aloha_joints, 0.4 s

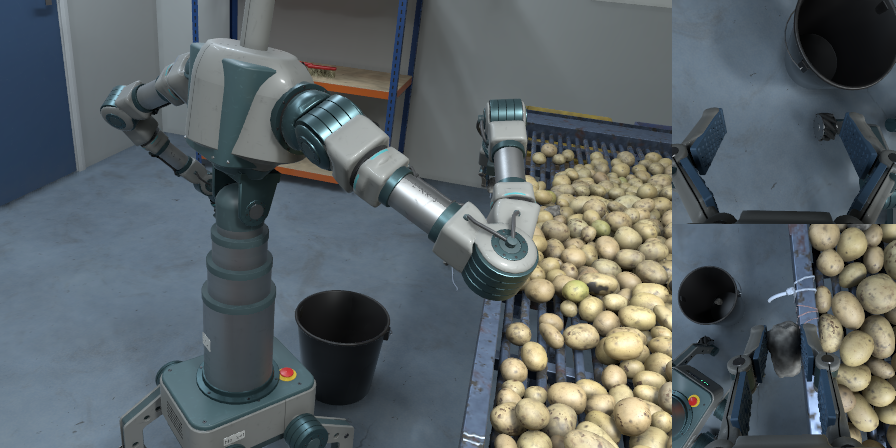R joints 37 65 -13 133 -105 80 15, 468 -267 917, 52 36 -78, 56 -83 -1, 29. L joints -40 58 -2 100 -118 11 2, 272 455 507, 55 -18 -82, -3 -98 19, 96. Torso joints 239. Base. Camera -526 -1022 1363, 55 72 -43, 81 -58 7
[-0.690, 1.015, -0.040, 1.746, -2.055, 0.198, 0.035, 1.00, 0.642, 1.132, -0.223, 2.314, -1.836, 1.394, 0.260, 0.30, 0.239, 0.000, 0.000, 0.000]

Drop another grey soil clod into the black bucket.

[-0.691, 1.007, -0.033, 1.749, -2.064, 0.204, 0.037, 1.00, 0.633, 1.137, -0.216, 2.313, -1.833, 1.387, 0.256, 0.00, 0.239, -0.045, 0.060, 0.240]
